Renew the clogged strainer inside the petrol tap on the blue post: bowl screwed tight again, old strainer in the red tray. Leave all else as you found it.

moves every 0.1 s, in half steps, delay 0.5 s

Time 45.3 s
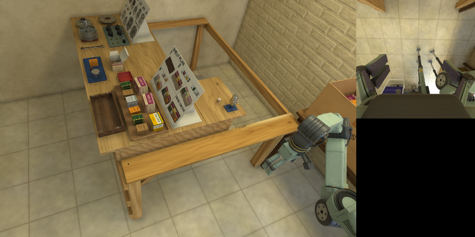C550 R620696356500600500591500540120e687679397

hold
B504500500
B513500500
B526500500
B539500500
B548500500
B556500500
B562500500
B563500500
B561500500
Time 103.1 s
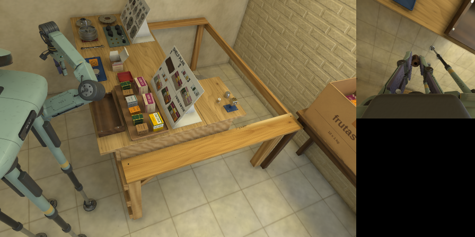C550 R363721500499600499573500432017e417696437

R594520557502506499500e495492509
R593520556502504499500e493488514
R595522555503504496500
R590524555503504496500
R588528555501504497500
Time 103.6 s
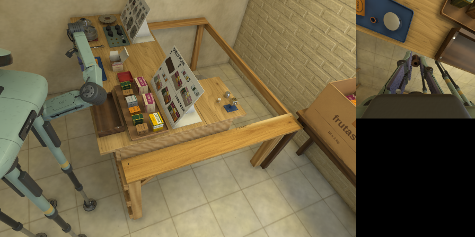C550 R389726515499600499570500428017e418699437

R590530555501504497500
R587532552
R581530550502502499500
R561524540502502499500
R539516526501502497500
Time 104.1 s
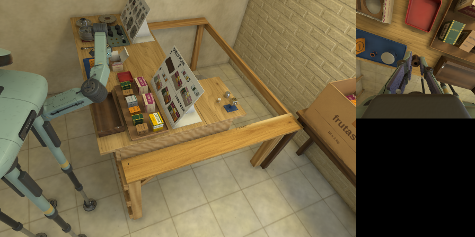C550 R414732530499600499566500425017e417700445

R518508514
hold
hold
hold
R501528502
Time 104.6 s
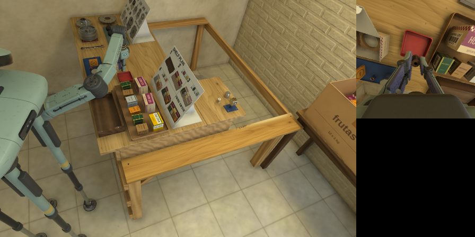C550 R432739541499600499565500424017e415705457

R502556504
R502568504
R501562502
R501546502
R500530500
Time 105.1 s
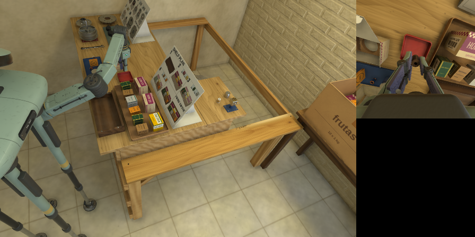C550 R433742542500600500565500424017e415706457

R498514501
hold
R500500500
hold
hold
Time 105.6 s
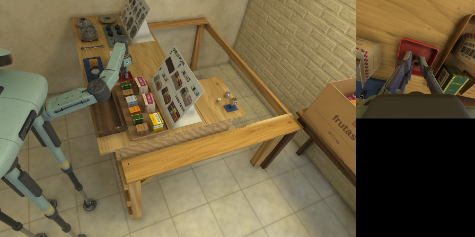C550 R433756542500600500565500424017e418713455

hold
R500500500500500500513
hold
hold
hold
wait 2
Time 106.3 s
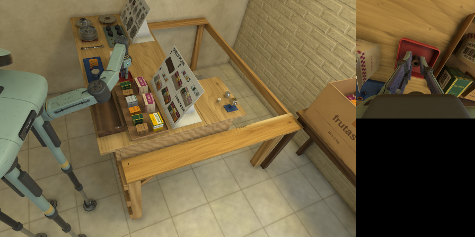C550 R433756542500600500565500424018e418713455

R500484500
R500458500
R491434495500498500516
R479420488500496500500
R462422476500488500500
R442436461500476500500
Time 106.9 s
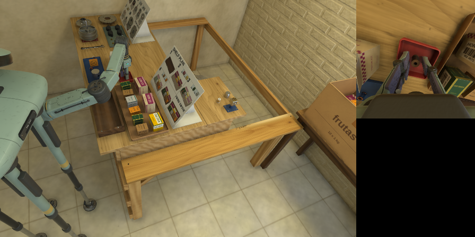C550 R433755542500600500564500424030e417712455

R430454451500470500500
R422462448500468500500
R420468447498468501500
R420474447499468503500
R420478447499466503500
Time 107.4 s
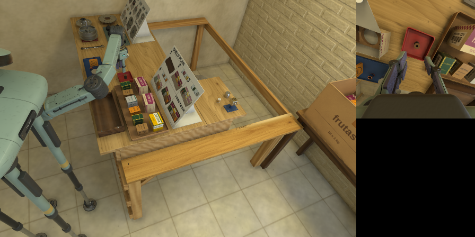C550 R425736537500600500572500430046e416703451

R420482447498464501500
R422486448498466501500
R421488449499464503500e500496478
R421490449499464503500
R421490449498464501500
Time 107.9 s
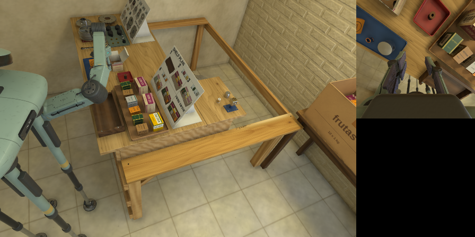C550 R404728523501600501589500455046e418700439

R420490447496464502500
R421488449497466504500
R421488449499464503500e499496503
R421490449498464501500e496492506
R423490450498466501500e494490512
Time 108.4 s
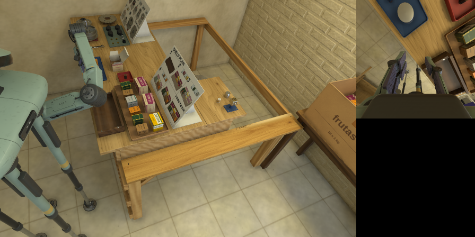C550 R382724508501600501599499487046e418699434

R427490453499468503500e494492516
R440492462499472503500e493492519
R454494473499480503500
R473496486499488503500
hold
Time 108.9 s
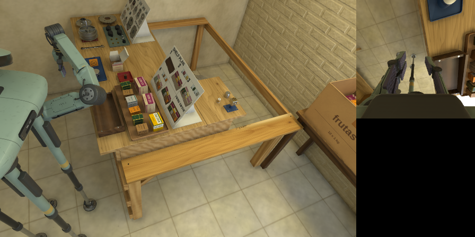C550 R361721494501600501598498520046e418697435

R497500499
R499500498498500501500
hold
B498499500
B494497499
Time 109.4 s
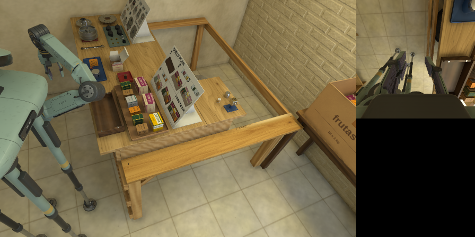C550 R351720488500600501593499536046e416696438

B487495498
B480492497
B473489497
B467486496
B462483495
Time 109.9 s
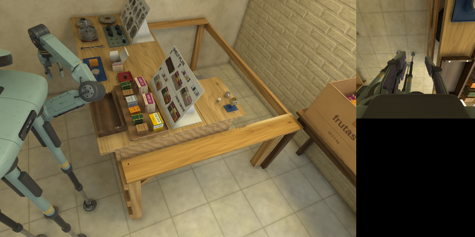C550 R351720487500600500593500536046e417696437

B456481494
B452480494
B446478493
B443477492
B439475492
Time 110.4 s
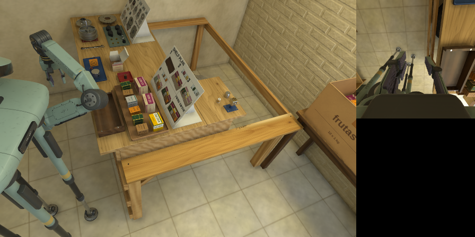C550 R360720471500600500594500534046e425696420

B438474492
B436473491
B434472491
B435473491
B435473492
